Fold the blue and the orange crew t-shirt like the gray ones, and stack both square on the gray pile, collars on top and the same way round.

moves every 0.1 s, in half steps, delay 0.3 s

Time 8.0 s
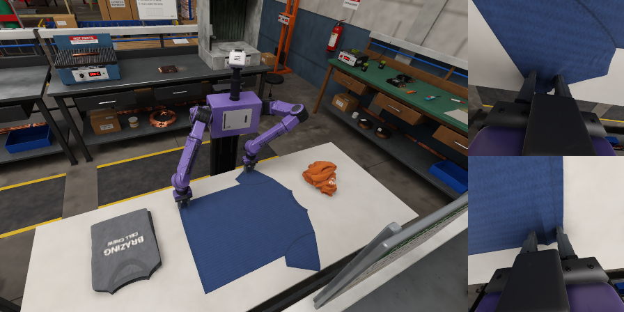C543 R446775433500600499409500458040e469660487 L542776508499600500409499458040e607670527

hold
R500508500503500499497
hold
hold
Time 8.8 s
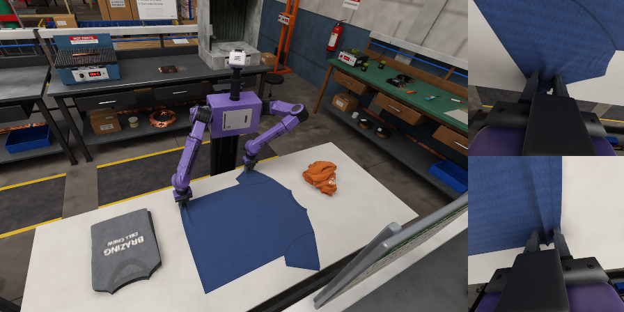C543 R446775433500600500409500458030e469660487 L543776508499600499409499458032e607670528

hold
R500508500500500500497
hold
hold
hold
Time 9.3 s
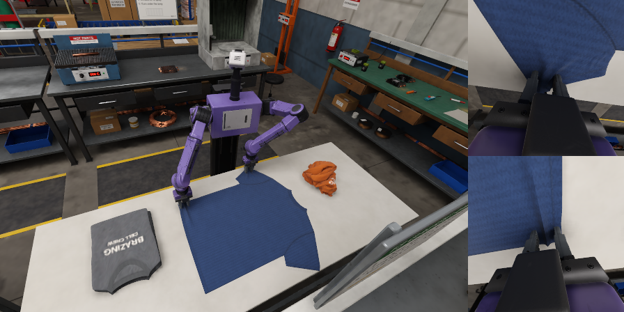C543 R446775433500600499409499458033e469660487 L543776508499600499409499458032e607670528

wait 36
R500508500503500499496 L500506500500500500494
hold
R500508500503500499497
L500506500501500498497
hold
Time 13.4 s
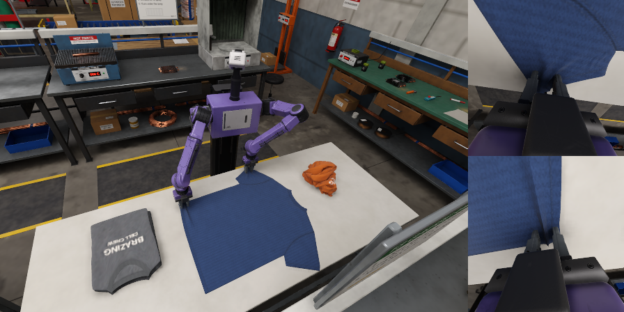C543 R446775433500600499409499458027e469660487 L543776508499600499409499458028e607670528

hold
hold
R500508500500500500496 L501506498502500501496
hold
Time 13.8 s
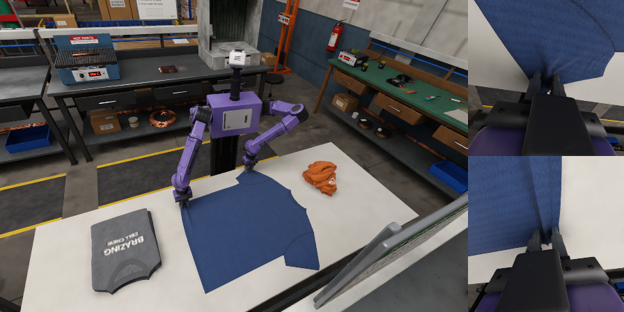C543 R446775433500600500409500458024e469660487 L543776508500600499409499458024e607670527

R500508500500500500494 L501506498500500500494
hold
R500508500501500498497
hold
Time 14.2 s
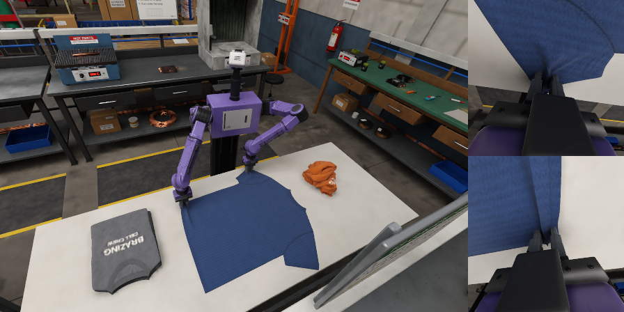C543 R446775433500600500409500458021e469660487 L543776508499600500409499458020e607670528

hold
R500508500502500501494 L500506500502500501493
R500508500502500501494 L500506500502500501493
hold
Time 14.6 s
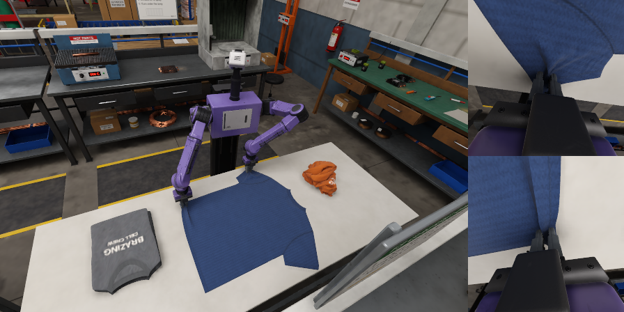C543 R446775433500600499409500458013e469660487 L543776508500600499409499458014e607670528

hold
L500506500501500498500
hold
hold
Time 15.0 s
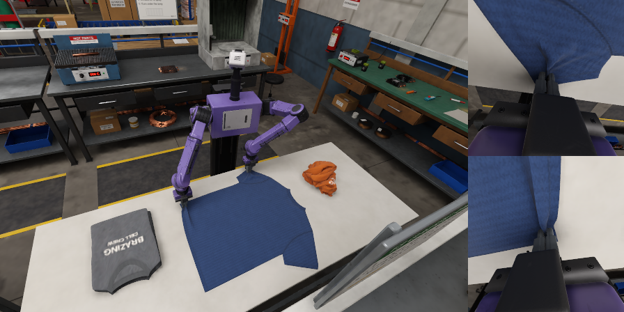C543 R446775434500600500409499458006e469660487 L543776508499600500409499458006e607670528

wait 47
R498502499 L501494498
R499494497504500500500 L502480497503500502500
R500484496 L503462490506500501500
R501472494506500501500 L506444487506500501495
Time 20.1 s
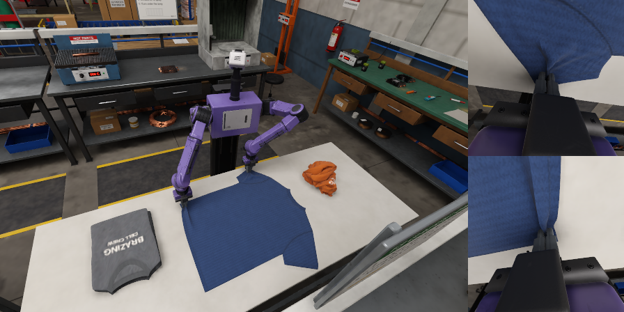C543 R446775434500600500409499458006e469660487 L543776508500600500409499458006e607670527

R502464492508500502500 L509436482506500501500
R505462489507500504500 L512436477508500502500
R506466483507500504500 L517438468508500502500
R508468479507500504500 L518442459508500502500
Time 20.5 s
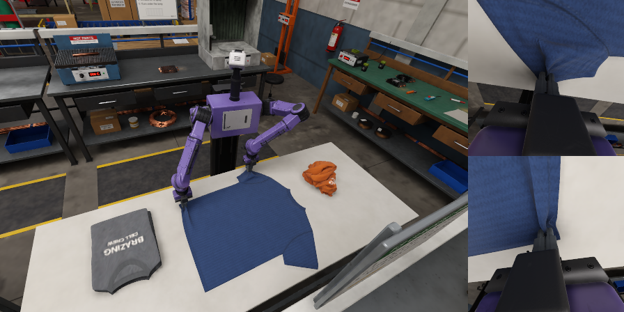C543 R446774433500600502409500458006e469660488 L543771506499600502409500458004e608668529

R509472477 L522446452507500504500
R510474476506500501500 L524452449507500504500
R512476477506500501500 L525456447
R511478474505500503500 L527460444506500501500
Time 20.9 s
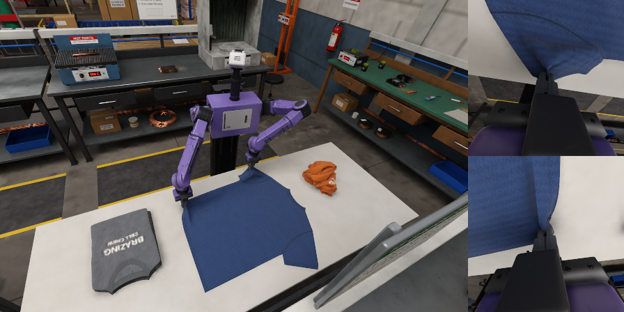C543 R447768431498600506409500458006e471659488 L545762502498600505409500458004e611665533

R512480472505500503500 L528464442
R513482471505500503500 L529468438506500501500
R513484471505500503500 L529472438
R513486471505500503500 L530476436505500503500
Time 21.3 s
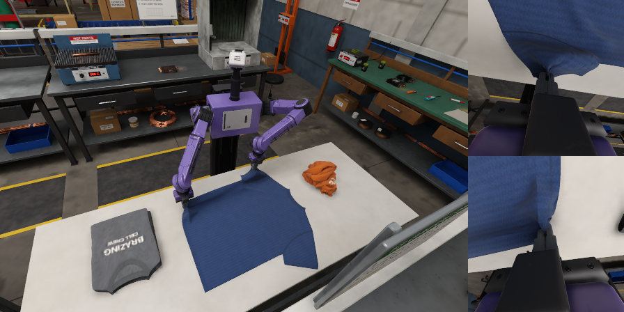C543 R448764427497600509409501458006e471661487 L549754494496600509409500458004e613664534

R513488471505500503500 L530480436505500503500
R514490469506500501500 L532484435
R514494469 L532488435505500503500
R514494469504500500500 L531490434
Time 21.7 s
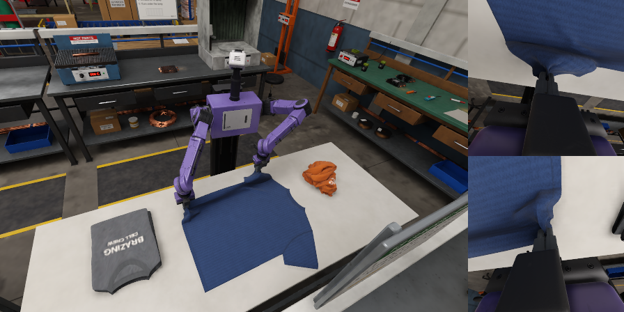C543 R450762423495599512409500458006e471664486 L553750485495599512409500458004e612665533

R514496469503500502500 L532492433503500502500
R514496469505500503500 L531494434504500500500
R513498468 L533496434504500500500
R513500468505500503500 L531498434504500500500
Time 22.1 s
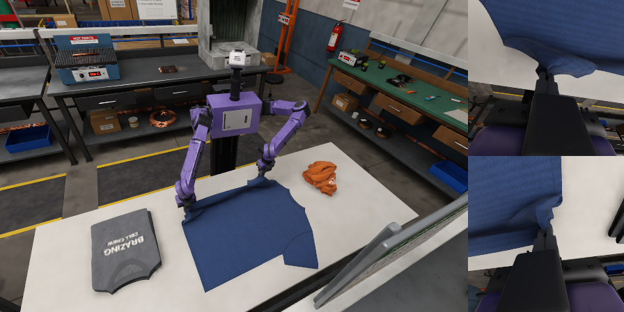C543 R453760418494599515409501458006e470668484 L558747475493599514409500458004e610667531

R514500469 L532502433503500502500
R514502469505500503500 L532504433503500502500
R514504469 L533510434505500503500
R513506471505500503500 L530512436
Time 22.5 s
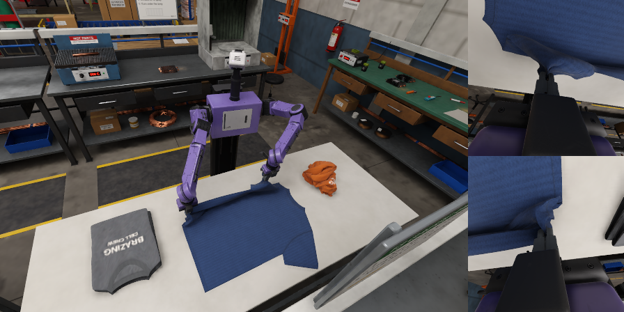C543 R455760413493598517409501458006e468674481 L563747464492598517409500458004e605670527

R511506474 L523512446503502502500e459554471
R508506479 L517510461e479560478
R503504488502500501500 L512506477e494550487
hold
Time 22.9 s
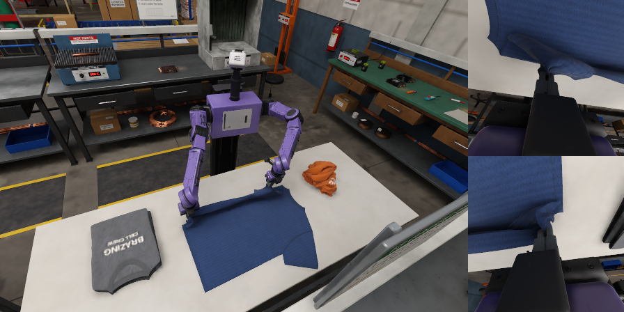C543 R457760408491598520409500458006e465684478 L568748454491598520409500458004e598676521

hold
hold
hold
hold
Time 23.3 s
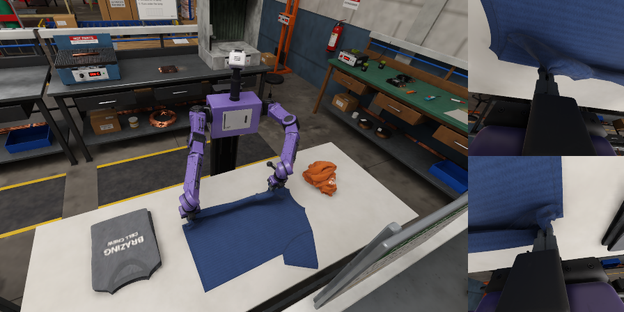C543 R458761406491597521409500458006e462693477 L570749449490597521409500459004e596684518

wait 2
L501500503
R501498503 L500500504 B501500500
R500498504 L499500506 B503500500
R500498507 L499500509500498500500 B504500499
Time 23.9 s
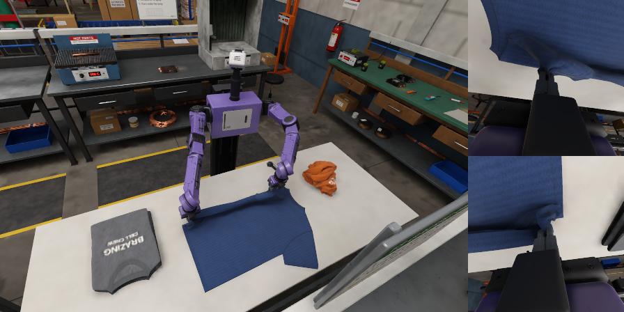C543 R458761406491597521409500458006e462693477 L570749449490597521409500459004e596684518

R498500511 L498500511 B504500499
R496500514 L496500514 B505500498
R494500517 L495498516 B506500499
R496498518 L496498518 B507500498
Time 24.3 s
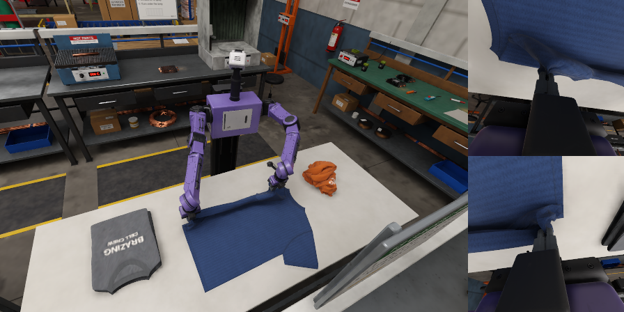C543 R459761405491597521409500458006e463691476 L571749449490597520409500458004e597684518

R496500518 L497500520 B508500498
R496500521 L495500523 B509500498
R497500524 L496500526 B510500498
R496500526500498500500e523464512 L496500530 B510500498
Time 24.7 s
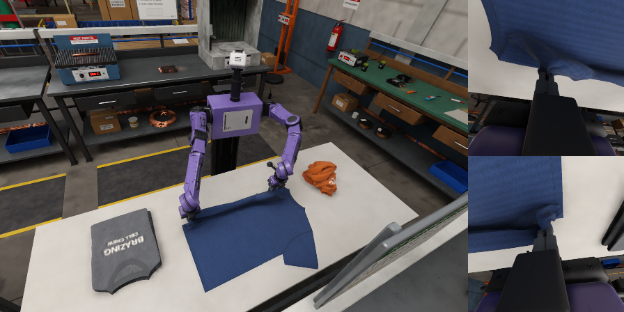C543 R458761406491597521409500458006e466686475 L570749449490597520409500458004e600683517

R497498528 L495500532 B511500498
R496498530 L494500534 B512500498
R495498532 L494498536 B513500497
R495500532 L494500536500498500500 B514500497
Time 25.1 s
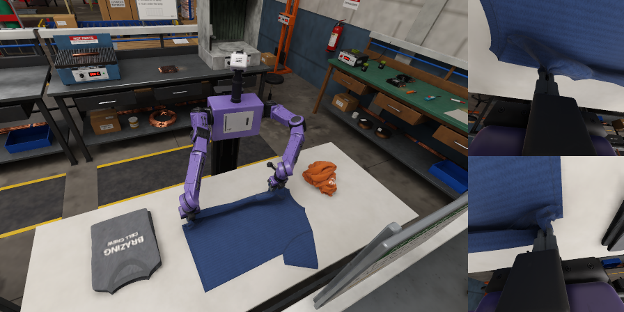C543 R458761405491597521409500459006e469680473 L570749448490597520409500458004e605681514

R493500535 L495500539 B514500497
R496500537500498500500 L493500542 B515500497
R495498539 L494500545 B515500497
R497498540 L494498545 B516500497
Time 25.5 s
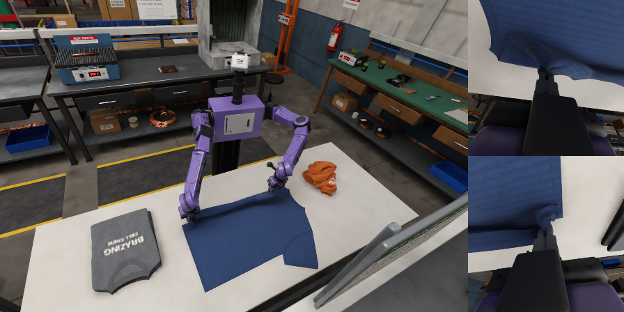C543 R458761405491597521409500459006e473674470 L570749448491597520409500459004e611680511

R497500540 L494500545503498499500 B516500497
R496500542500498500500 L494498548 B517500497
R495500544 L494500548 B517500497
R495500544 L493500550500498500500 B517500497
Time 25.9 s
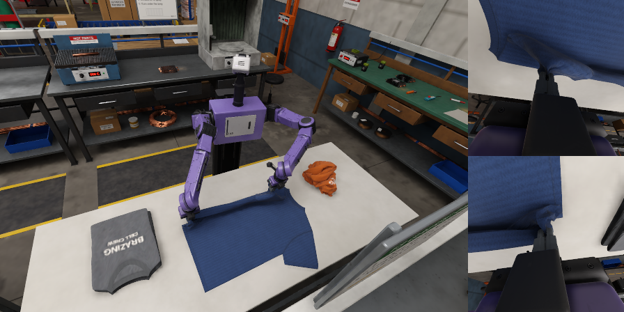C543 R458761405491597521409500459006e477668467 L570749448491598520409500459004e617679508

R495498544 L492500551 B517500497
R494500545502498501500 L491498553 B518500497
R495498546e518476520 L492498551 B518500497
R495500546e518478520 L495500551 B518500497
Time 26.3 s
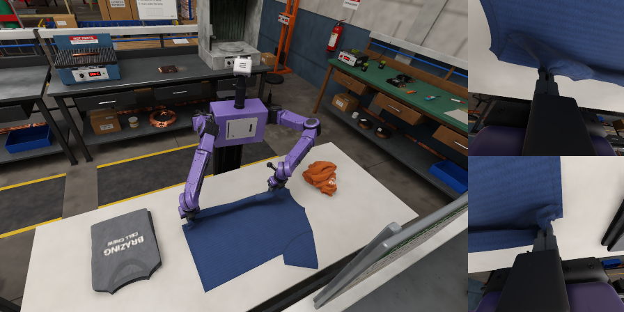C543 R458761406491597521409500459006e480663463 L570749448491597521409500459004e623678503

R494500545500498500500e517476522 L494500552502498501500 B518500497
R495500546 L493500554 B518500497
R494500545 L491500553 B518500497
R495500546 L492500551500498500500 B518500497
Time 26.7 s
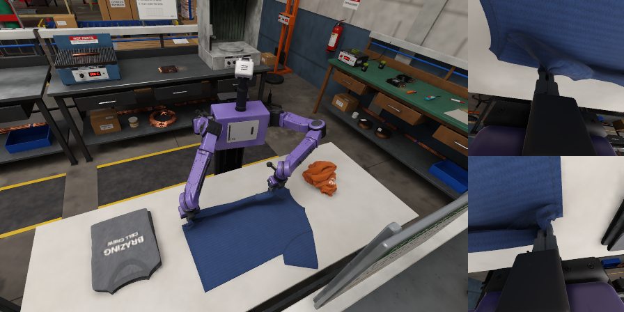C543 R458761406491597521409500459006e484659460 L570749448491597520409500459004e628677499

R494500545500498500500 L492500551 B518500497
R496500545 L495500551 B518500497
R496498545 L495500551 B517500497
R495498544500498500500 L493500550500498500500 B517500497
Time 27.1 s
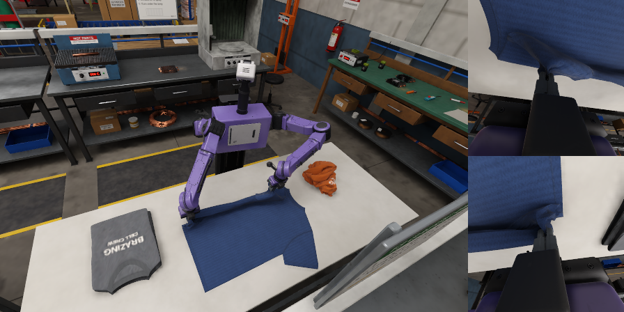C543 R458761406491597521409500459006e487655456 L570749449490597521409500459004e634677494

R495498544 L493498550 B517500497
R496500542502498501500 L493498550 B517500497
R495500539502498501500 L494500548 B516500497
R495500539 L494500545501498498500 B515500498
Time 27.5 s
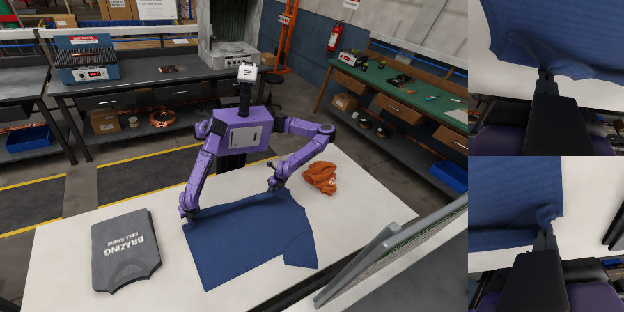C543 R458761406491597521409500459006e489652452 L570749449491597520409500459004e638677490

R496498537500498500500 L495500544 B514500498
R496500537e510488515 L496498542 B514500498
R497500536 L495500539500498500500 B514500498
R496500533500498500500 L496500537 B513500498
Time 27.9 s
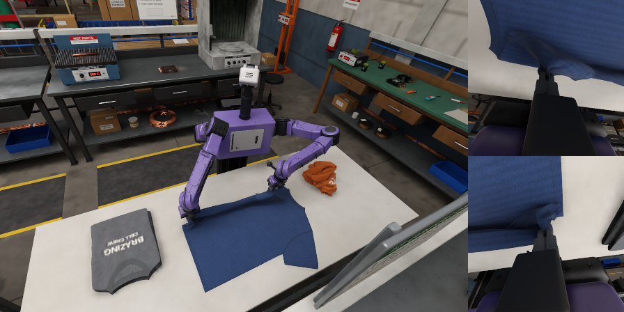C543 R458761406491597521409500459006e490649449 L570749449491597520409500459004e642677485

R497500531 L495500535 B512500498
R497498528 L495498535 B511500498
R497498528 L495498535 B510500499
R498500527 L496500533 B510500499
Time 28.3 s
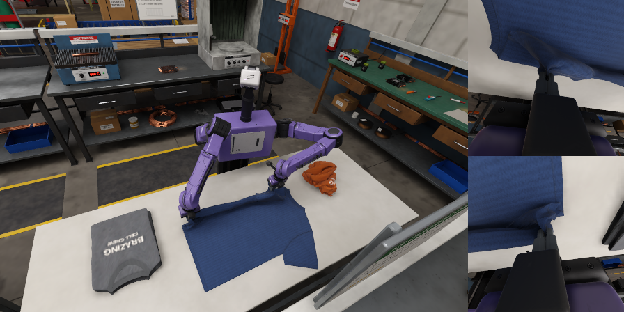C543 R458761407491597521409500459006e492647446 L570749450491597520409500458004e645677481

R500500523500498500500 L497500528502498501500 B509500499
R499500521 L497500524 B508500499
R499500518 L496500521 B507500499
R499500518 L496500521 B506500499
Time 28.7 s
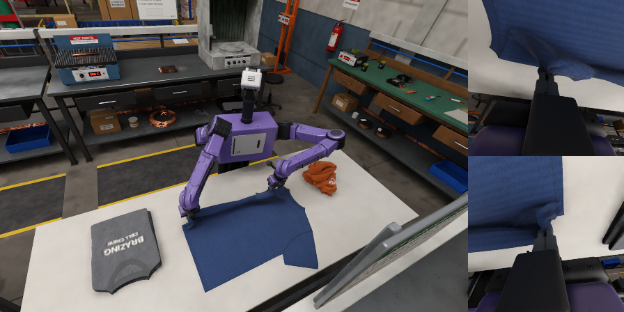C543 R458761407491597521409500458006e493645443 L570749450491598520409500459004e647677478

R498500515 L499500518 B505500499
R498500511 L499500513 B505500499
R499498509 L500500512
R501500505 L500500507 B502500500
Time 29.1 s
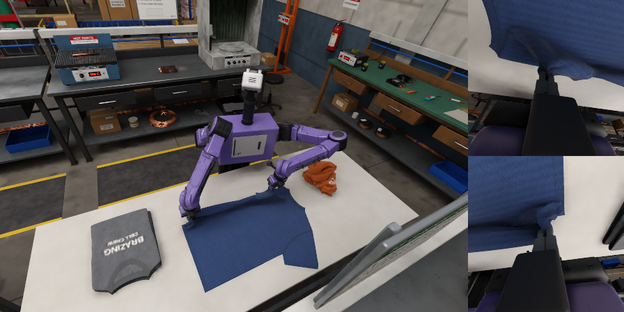C543 R458761407491597521409500458006e494644442 L570749451490597521409500458004e648677476

R501500505 L500500507
B501500500
hold
hold
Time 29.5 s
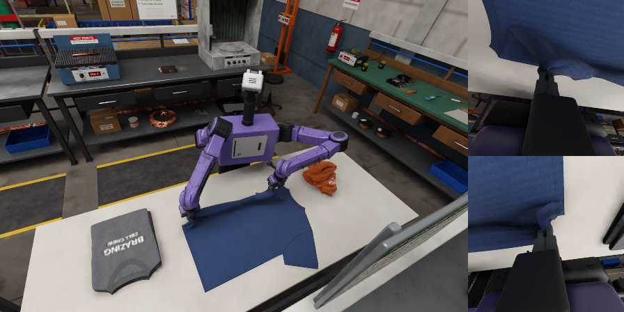C543 R458761408491597521409500458006e494644441 L570749451490597521409500458004e649677475

hold
hold
hold
R498498503505500503500 L498496503505500503500
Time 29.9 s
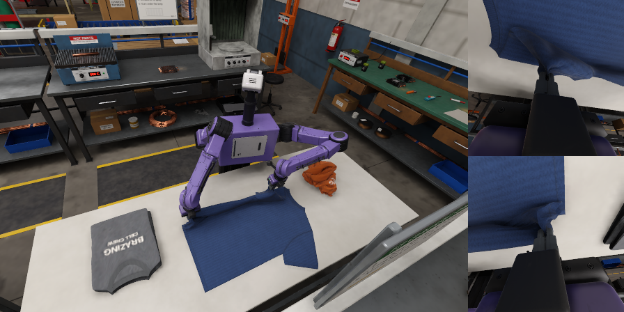C543 R458761408491597521409500458006e494644441 L570749451490597521409500458004e649677475

R497498505511500505500e500506493 L497490505511500505500
R495496509518500509500e497510489 L495484509518500509500
R493496512523500512500e492512483 L493478512524500510500
R491494515529500513500e492516479 L491476518529500513500
R491494515531498514500e498522476 L490474520531500514500
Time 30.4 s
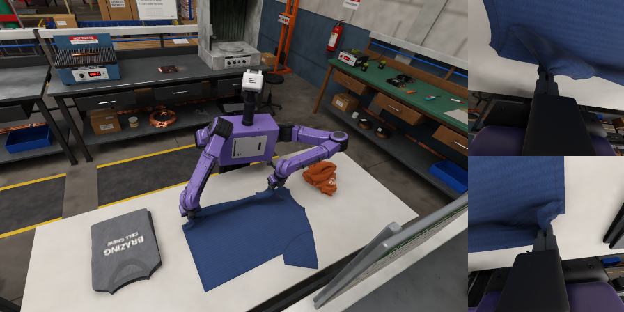C543 R458761408490597523409500458006e495644441 L570749452489597523409500458004e650678475

R491494515533498515500 L490474520533500515500
R491494515533498515500e502530473 L491474518533500515500
R491494515533500515500e495528474 L491476518533500515500
R492494514533500515500e493530473 L491478518531500514500
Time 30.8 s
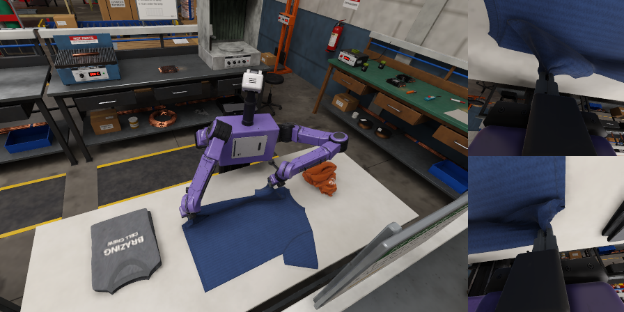C543 R457760410484592536409501458006e493646438 L569745454484592536409500458004e650679474

R492494514532500517500 L490478520531500514500
R492494514532500517500 L489480522534500514500
R493494515533500515500 L492480521533500515500
R493494515533500515500 L492482521533500515500
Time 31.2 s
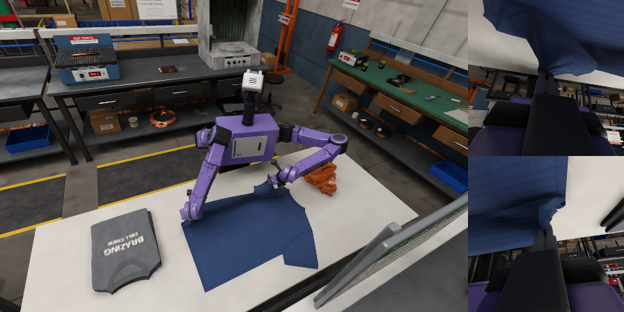C543 R456759413477583551409501458006e493651434 L567742457476583551409500458004e650681474

R493494512531500514500 L492482521533500515500
R493494512531500514500 L490484520533500515500
R493496512531498514500 L489484522534500514500
R494496513531498514500 L490484520531500514500
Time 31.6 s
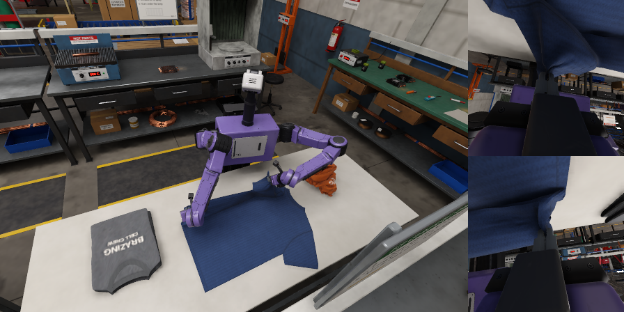C543 R455758415471571564409500458006e494657430 L566739460470571564409500458004e649684472

R495496511528500512500 L491486518528500512500
R495496509523500512500 L494490513522500511500
R497498505 L497494510515500507500
hold
